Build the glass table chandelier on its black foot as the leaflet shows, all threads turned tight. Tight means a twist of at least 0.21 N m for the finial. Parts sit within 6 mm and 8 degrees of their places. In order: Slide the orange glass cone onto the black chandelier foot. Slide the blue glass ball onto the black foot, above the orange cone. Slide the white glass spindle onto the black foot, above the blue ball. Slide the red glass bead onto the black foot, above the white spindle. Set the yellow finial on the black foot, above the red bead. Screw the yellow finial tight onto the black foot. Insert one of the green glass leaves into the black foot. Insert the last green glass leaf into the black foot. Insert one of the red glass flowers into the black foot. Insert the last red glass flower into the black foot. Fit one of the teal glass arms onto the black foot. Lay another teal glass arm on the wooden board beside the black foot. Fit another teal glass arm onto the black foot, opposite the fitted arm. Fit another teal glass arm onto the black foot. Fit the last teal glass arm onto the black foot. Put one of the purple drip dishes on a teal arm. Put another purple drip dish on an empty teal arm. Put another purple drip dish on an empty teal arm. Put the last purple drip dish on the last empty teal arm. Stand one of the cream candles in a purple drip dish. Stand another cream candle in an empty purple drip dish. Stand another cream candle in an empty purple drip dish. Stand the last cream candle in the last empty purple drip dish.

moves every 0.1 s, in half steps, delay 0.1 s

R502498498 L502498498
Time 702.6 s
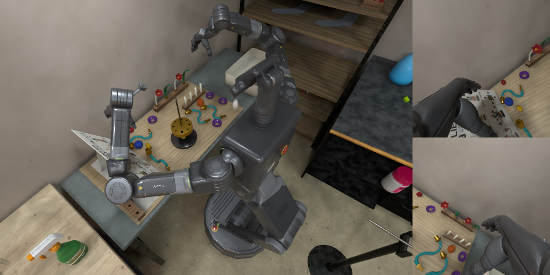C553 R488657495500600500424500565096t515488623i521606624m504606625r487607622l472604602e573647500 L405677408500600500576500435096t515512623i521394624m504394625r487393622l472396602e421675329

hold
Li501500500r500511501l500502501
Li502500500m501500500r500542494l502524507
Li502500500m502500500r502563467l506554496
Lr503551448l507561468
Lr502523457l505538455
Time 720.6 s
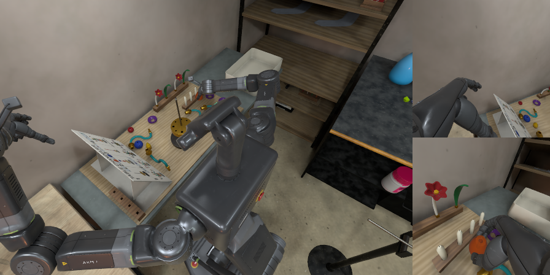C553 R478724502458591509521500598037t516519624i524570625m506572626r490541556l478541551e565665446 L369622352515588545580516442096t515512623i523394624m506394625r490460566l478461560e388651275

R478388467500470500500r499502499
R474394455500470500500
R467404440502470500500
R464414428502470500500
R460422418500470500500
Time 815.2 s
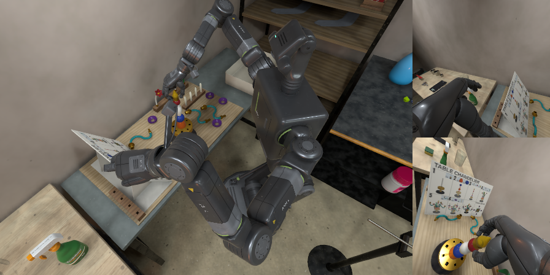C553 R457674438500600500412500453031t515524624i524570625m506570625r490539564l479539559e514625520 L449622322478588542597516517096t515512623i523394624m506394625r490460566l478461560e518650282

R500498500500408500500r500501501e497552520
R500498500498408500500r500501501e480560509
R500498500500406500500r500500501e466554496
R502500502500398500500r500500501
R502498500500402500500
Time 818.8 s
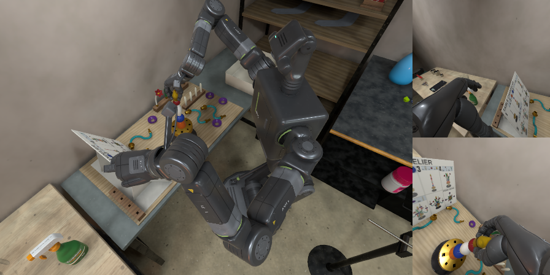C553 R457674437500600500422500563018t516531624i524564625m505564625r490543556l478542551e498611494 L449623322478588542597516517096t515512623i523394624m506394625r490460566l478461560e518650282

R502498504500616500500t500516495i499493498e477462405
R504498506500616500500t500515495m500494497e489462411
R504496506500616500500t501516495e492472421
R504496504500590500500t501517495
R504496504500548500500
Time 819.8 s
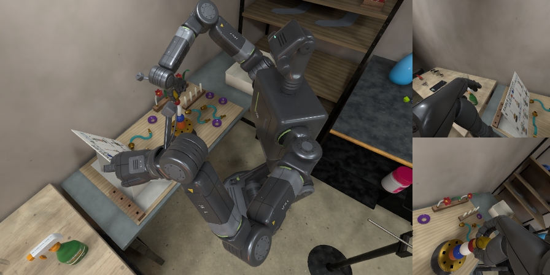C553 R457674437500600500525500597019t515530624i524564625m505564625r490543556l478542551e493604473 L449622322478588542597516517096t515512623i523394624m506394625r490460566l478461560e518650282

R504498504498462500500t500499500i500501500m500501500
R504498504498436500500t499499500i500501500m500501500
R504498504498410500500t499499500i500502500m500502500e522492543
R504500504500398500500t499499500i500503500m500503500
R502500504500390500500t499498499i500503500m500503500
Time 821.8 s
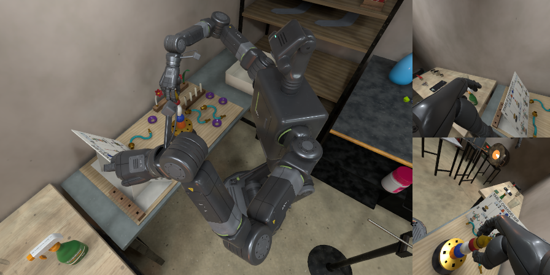C553 R457674438500600500485500401031t515524624i523569625m506570625r490540566l479539559e506638519 L449622322478588542597516517096t515512623i523394624m506394625r490460566l478461560e518650282

hold
hold
hold
Ri500501500
Rt500504500i500496500m500496500
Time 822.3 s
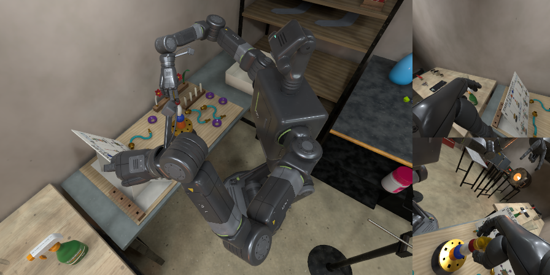C553 R457674438500600500504500400031t515524624i523569625m506570625r490540566l478539560e504639518 L449622322478588542597516516096t515512623i523394624m506394625r490460566l478461560e518650282

Ri500496500
Rt500504500m500496500
Rt500504500i500496500m500496500
Ri500499500m500499500
Rt501515495i499494498m500493497r500500498l501501498
Rt503527490i498488496m499488494r500500497
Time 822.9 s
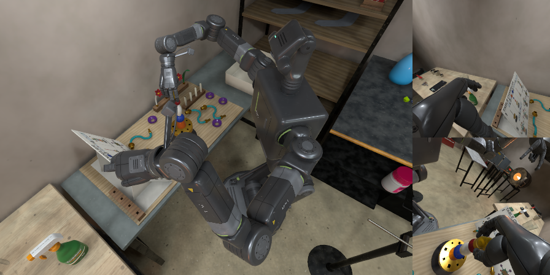C553 R457674438500600500503500400022t515528624i523565625m506566625r490540566l478539560e504639518 L449622322478588542597516517096t515512623i523394624m506394625r490460566l478461560e518650282

Rt503529488i498487495m499486493l501500497
Rt503529488i498485495m499484493r500500497l500500498
Rr500500497l500500498
R502496500500508502500t502521493i499489497m500488496r500500497l501500498
R502496500500522502500t501518494i499491498m501490497r500500497l501501498
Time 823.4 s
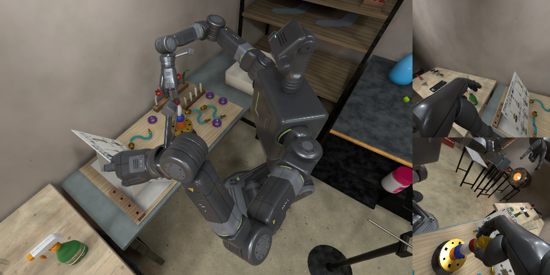C553 R457674438500600500502500400018t515531624i523563625m505565625r490540561l479540555e504639518 L449622322478588542597516517096t515512623i523394624m506394625r490460566l478461560e518650282

R502498500500548500500t501517495i499492498l500501498
R502498500500576500500t501515495i499493498m500491497r500501497l500500498e537484522
R502498502500592500500t501512496i499495498m499493497l500500498
R502498502500596500500t501511497i499495499r500501498l500501498
R502498502500598500500t501512496i499494498m500492497
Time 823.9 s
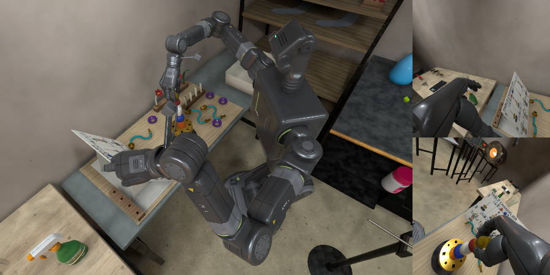C553 R457674437500600500448500414019t515531624i524564625m506566625r490541558l479540552e512636523 L449622322478588542597516516096t515512623i523394624m506394625r490460566l478461560e518650282

R500498502500598500500t501517495i499491497m500489496r499501499e499462486
R500498502500598500500t501520493i499489496m500488495
R502498502500600500500t501521493m499487495r500501499
R502498502500608500500r500501499e457436436
R502498504500614500500
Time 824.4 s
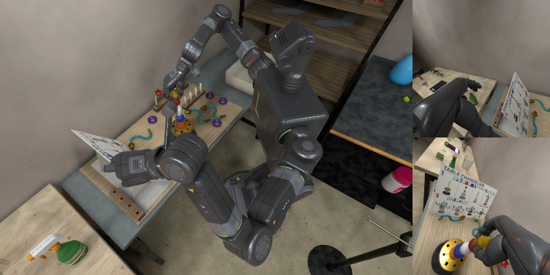C553 R457674437500600500401500485018t516531624i524563625m506565625r490542556l478541551e507624515 L449622322478588542597516517096t515512623i523394624m506394625r490460566l478461560e518650282

R502498504502618500500t501518494i498492498m500490496e447428401
R502498504500618500500t500520493i498491497m500490496e455430394
R502496504500618500500
R504496506500616500500t500518494i498492498m500491496e463464402
R504498506500616498500t500519493m500490496e477464405
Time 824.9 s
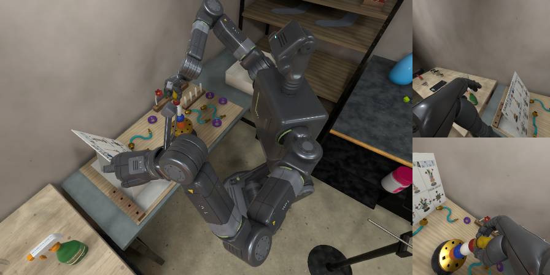C553 R457674437499600500445500583019t516530624i524563625m506564625r490543556l478541551e496609489 L449623322478588542597516517096t515512623i523394624m506394625r490460566l478461560e518650282

R504498506500616498500e487464409
R506498504500618500500t500519494m499491497e490474419
R506496504500592500500t500519494i499494498m499492497
R506496504498548498500t500518495
Rt500517495
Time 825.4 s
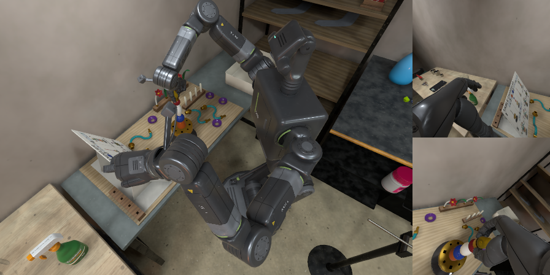C553 R457674437499600501524499597019t515529624i523562625m506564625r490543556l478541551e493604474 L449623322478588542597516517096t515512623i523394624m506394625r490460566l478461560e518650282

Rt501516495i499495498m500493497
hold
Rt500512497i500497499m500495498
R506498502498496500500t500504499i500499500m500498499
R506498502498488500500t500499500i500501500m500501500
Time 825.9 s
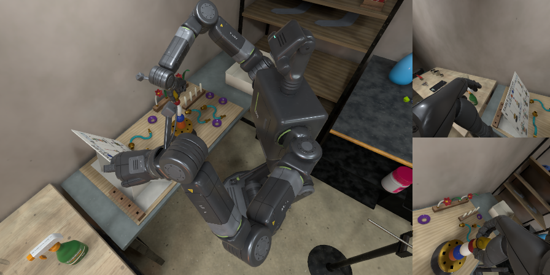C553 R457674437499600501524499597020t516528624i524563625m507564625r490543556l478541551e493604474 L449622322478588542597516517096t515512623i523394624m506394625r490460566l478461560e518650282

R506498502498462498500
R504500502498434498500t499499500i500502500m500502500e515492523
R504500500498412498500t498499500i500503500m500503500
R504500500498398498500t498498499i500503500m500504500
R502500502498390500500e530508576
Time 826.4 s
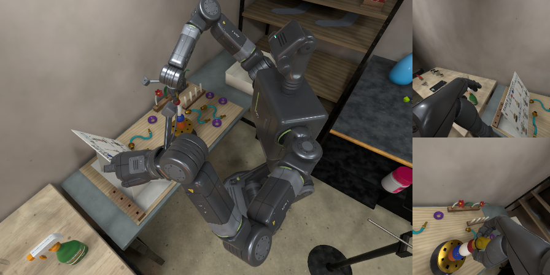C553 R458674437500600501466499594027t515525624i524567625m507567625r490543556l478541551e497603482 L449622322478588542597516517096t515512623i523394624m506394625r490460566l478461560e518650282

R502500502498390500500
R502500502498390500500r500500501l500500501
R502498500500392500500i500501500r500500503e539542600
R502498502500392500500i500502500r500499504l500499502
R504498500500392500500r500500503
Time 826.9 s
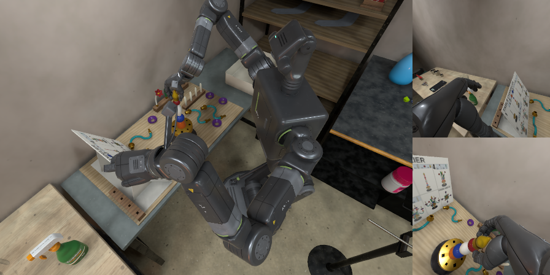C553 R457674437500600500403500524030t515523624i524568625m507569625r490542559l478541553e506612506 L449622322478588542597516516096t515512623i523394624m506394625r490460566l478461560e518650282

R504500502498394500500m500501500r500500503l501498503e544572586
R502498502498400500500r500500503l501498503
R502498502500404500500t500501501i500501501l501498503
R500498500500406500500r500500502l501499502
R500498500498410500500r500500502l500500502e499552520
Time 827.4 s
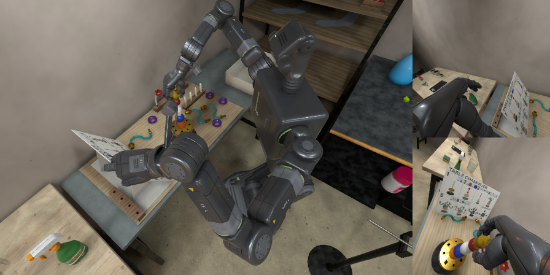C553 R458674437500600501421501439031t515524624i524570626m507570625r490542563l479538557e514628521 L449622322478588542597516517096t515512623i523394624m506394625r490460566l478461560e518650282

R500498500498408500500e480562509
R502500500500404500500e462566496
R502500502500398500500r500499501l500500501
R502498500500402502500l500500501
R502496498498438502500r500499501
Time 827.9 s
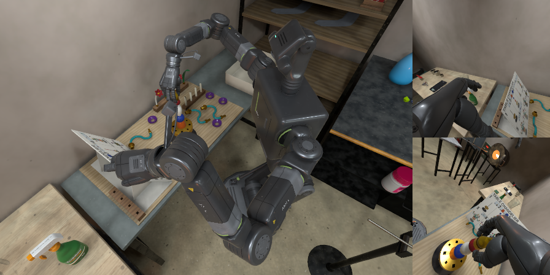C553 R457674438500600500494500400031t515524625i524570626m507570625r490541565l478538559e505640519 L449622322478588542597516517096t515512623i523394624m506394625r490460566l478461560e518650282

Rr500499501
R504498500500496500500l501501501
hold
hold
Rt500502500i500498500
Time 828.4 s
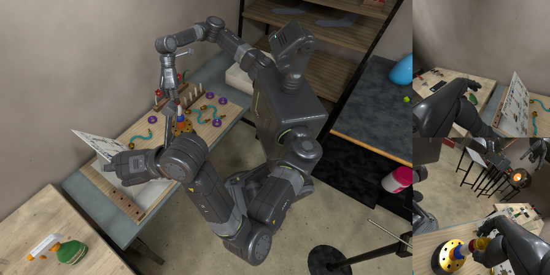C553 R458674437500600500504500400031t515524625i524570626m507570625r490540566l479539560e503640518 L449622322478588542597516517096t515512623i523394624m506394625r490460566l478461560e518650282

Rt500506500i500494500m500495501
Ri500494500m500495501
Rt500505500i500494500m500495500
Rt500505499i500497499m499498499
Rt501516495i499492497m499493496r500500498l500500498
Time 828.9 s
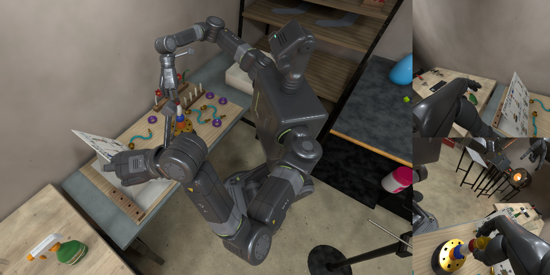C553 R457674437500600500504500400022t515528625i524564626m506566626r490540566l479539560e503640518 L449622322478588542597516516096t515512623i523394624m506394625r490460566l478461560e518650282

Rt503526490i498488495m499488494r500500497
Ri498488496m500489495l501500497
Rt503527489i498487495m500488495r500500497
Rt503530488i498485495m500486495r500500497l501500498
Rt504531487i497484494m499486494r500500497l500500498
R504496500500508500500r500500497l500500498
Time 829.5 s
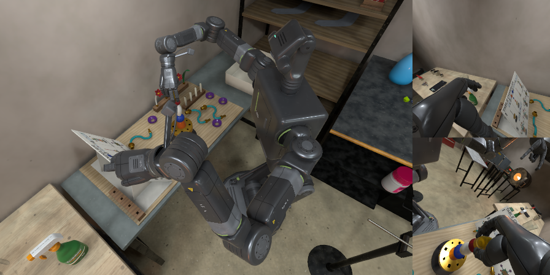C553 R457674438500600500503500400019t515530624i524564625m506564625r490540561l479539555e503640518 L449622322478588542597516517096t515512623i523394624m506394625r490460566l478461560e518650282

R504496500500522500500t503529488i497486495m499487494l500500498
R502496500500548500500t503527489m500488495r500501497l500501498
R502496500502576500500
R502496500502594502500t503525491i499487496m500489496l500501498
R502496500500598502500r499501499
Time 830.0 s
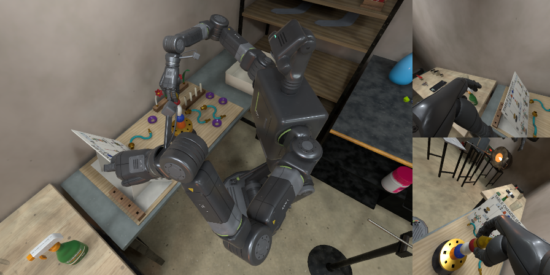C553 R458674437500600501448501415019t515530624i524564625m506565625r490541557l479541552e510639522 L449622322478588542597516517096t515512623i523394624m506394625r490460566l478461560e518650282

R502498500498598500500t503524491e514474503
R502498500498598500500t503523492i497488496r500501499l500501499
R502496502500600500500t503522492i497489496m499489495r500501499
R500496502500606500500t503521493
R500498502500612500500m499489496r500502499e449438433
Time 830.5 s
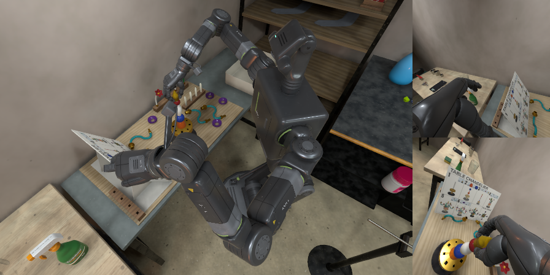C553 R457674437500600500401500487019t514530624i524564625m506565625r490542556l478542551e507631518 L449623322478588542597516517096t515512623i523394624m506394625r490460566l478461560e518650282

R502496504500616500500t504523491i498488496
R502496504500618500500t504525490i498487496m500488495
R502498504500618498500t505526490m500487495e451436397
R504498506500616498500t506527490i498487496m499486494e474418391
R506496508502618498500m499485494e492412387
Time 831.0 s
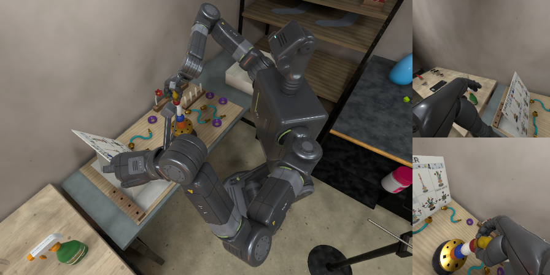C553 R457674437500600499430500571018t511531624i524561625m507566625r490543556l478542551e495614494 L449623322478588542597516517096t515512623i523394624m506394625r490460566l478461560e518650282

R506496508502618498500t509526490i497490496m499486494e491438397
R508498506500618498500t509524492i497491497m499487495e491458409
R508498506498618500500t511521493i498493498m499489496e488478425
R508496504498590500500t513520494e493488448
R510498505498546498500t515518494i497495498
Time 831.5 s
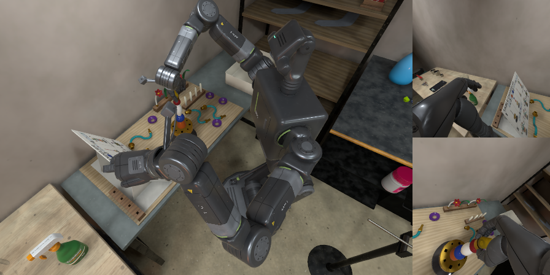C553 R456674437499600501518499598017t508531623i525560625m507566626r490543556l478542551e494603474 L449623322478588542597516517096t515512623i523394624m506394625r490460566l478461560e518650282

Rt516516495i497495498m499491496
Rt515513497i497495498m499491497
Ri497494498m499489496
Rt509516495i497491497m499486494
Rt500515494i497490496m499484493
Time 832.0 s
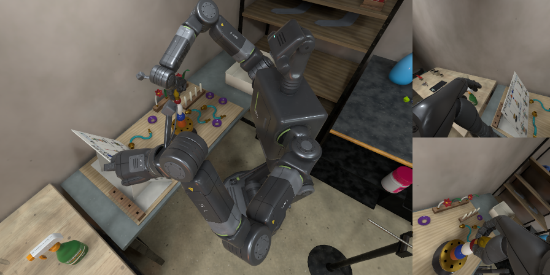C553 R457674439499600501524499597015t522535623i524561625m506568626r490543556l478542551e494603473 L449622322478588542597516516096t515512623i523394624m506394625r490460566l478461560e518650282

Rt499510497i498493498m499489496 L503498510
R508498492t500503499i499499499m500497499 L510498547502498494500
R508496492t500499500i500501500m501501500 L516498585507498490500
Rt500498500i500502500m501501500 L519498607507498488500e468474532
R506492494t500497500i500501500m500501500 L519498607507496488500e474464531
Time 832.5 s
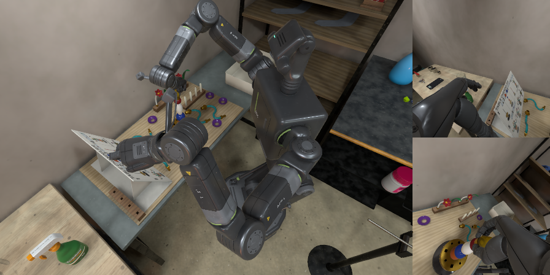C553 R457674438499600501525499597019t521534623i525565625m506571626r490543556l478542551e494603473 L451623337483588544598510518096t515512623i523394624m506394625r490460566l478461560e513648286

R508474494t500497501i499501500m500501500 L521496605507496488500e478460529
R508456494t499492500i499504499m500504499r500499502l500499501e519474489 L521498605509496486500e474460537
R506440496t497488501i499508499m500507499r500498504l500498504e529462483 L519498605509498486500e468466546
R508442500496496496500t496489500i498508499m500504499r500496505l500499503e528472495 L515502607509498486500e469464549
R519466513491482486500t496493501i499505501m500501500r500498506l501499505 L513500607509498488500e473460551
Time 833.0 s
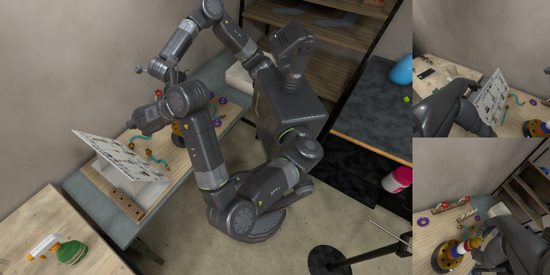C553 R458663438500600500524500597038t519522624i524574625m506577625r490541559l478540554e499597472 L455623364492586550598497521096t515512623i523394624m506394625r490460566l478461560e507638296

R531498530483466475500t497497500 L515500607507496488500e473466555
R538518538478448465500i500499500m500499500r500501503l500500503 L515498599507496490500
R540526540472436459500t499499500m500499500r500500502l500500502 L514498583506498492500
R536532542470432456500t499499500r500500502l500500502 L508498544
R528534545470430458500r500500502 L503498512502500498500
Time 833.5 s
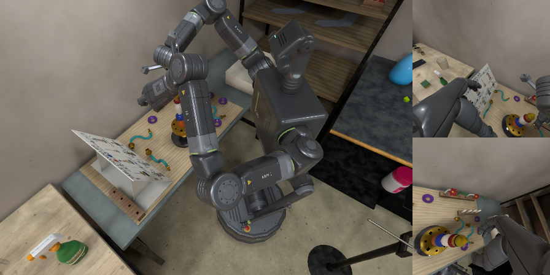C553 R468667447534593488481519596041t516519624i524575625m506575625r490540565l478540558e501604491 L458623387497584554597488523096t515512623i523394624m506394625r490460566l478461560e500632309

R520534547470428462500e508554577 L502496496
R513534551468426464500e512554573 L504496494500500500500
R509534555468426466500e513556565
R505536558468426468500e515558561
R503536560469424472500e517556553
